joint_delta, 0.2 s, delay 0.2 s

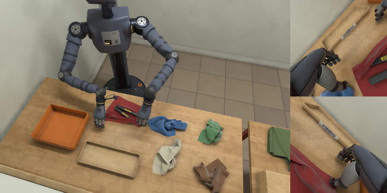R joints 49 27 -69 94 6 -75 75, 625 -110 25, 24 -5 -97, 96 -15 25, 60, tips 15 9 124, 21 84 125, 4 84 125, -12 85 122, -28 87 109. L joints 72 37 -74 78 70 -54 8, 668 160 107, 0 1 -100, -85 53 0, 60, tips 15 -9 124, 21 -84 125, 4 -84 125, -13 -85 122, -28 -87 109. Torso joints 682. Base. Camera 1194 135 1219, -53 5 -85, 11 99 -1

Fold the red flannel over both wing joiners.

R504502505476505525491499t499501500i500500500m500500500r500500500l500499500 L500499500498500500499499t500500500i500500500m500500500r500500500l500500500
